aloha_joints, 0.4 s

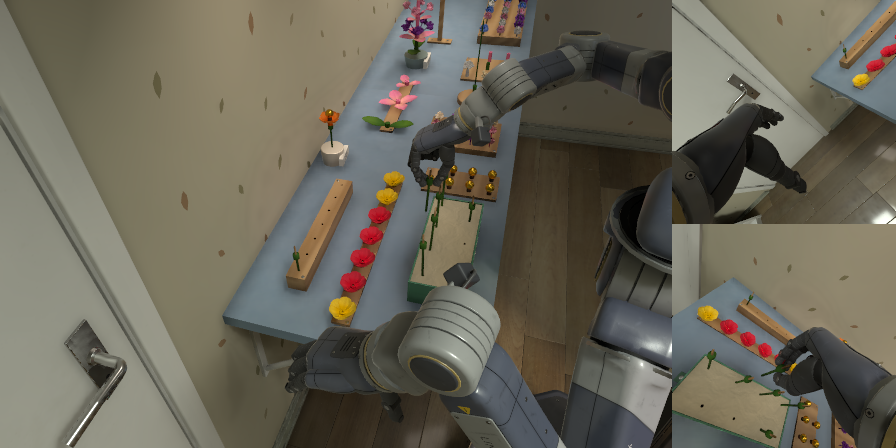R joints 38 76 -84 115 47 -82 60, 462 -73 229, 1 0 -100, 97 25 1, 9, tips 15 34 125, 23 59 125, 6 57 125, -10 40 65, -21 39 58. L joints 90 52 -37 119 67 -111 -4, 334 422 303, 0 0 -100, -100 0 0, 96, tips 15 12 123, 21 -106 124, 4 -106 125, -13 -107 122, -28 -104 102. Torso joints 589. Base. Camera 148 676 872, 43 -59 -69, -84 -54 -6
[1.573, 0.903, -0.637, 2.069, 1.169, -1.944, -0.068, 1.00, 0.015, 0.012, 0.123, 0.021, -0.106, 0.124, 0.004, -0.106, 0.125, -0.013, -0.107, 0.122, -0.028, -0.104, 0.102, 0.670, 1.322, -1.470, 2.008, 0.822, -1.428, 1.041, 0.09, 0.015, 0.034, 0.125, 0.023, 0.059, 0.125, 0.006, 0.057, 0.125, -0.010, 0.040, 0.065, -0.021, 0.039, 0.058, 0.589, 0.000, 0.000, 0.000]

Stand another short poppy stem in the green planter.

[1.573, 0.901, -0.639, 2.069, 1.167, -1.943, -0.069, 1.00, 0.015, 0.012, 0.123, 0.021, -0.106, 0.124, 0.004, -0.106, 0.125, -0.013, -0.107, 0.122, -0.028, -0.104, 0.102, 0.876, 1.182, -1.732, 2.227, 0.589, -1.391, 1.126, 0.07, 0.015, 0.035, 0.124, 0.023, 0.059, 0.125, 0.006, 0.056, 0.125, -0.010, 0.041, 0.065, -0.021, 0.039, 0.058, 0.590, 0.000, 0.000, 0.000]
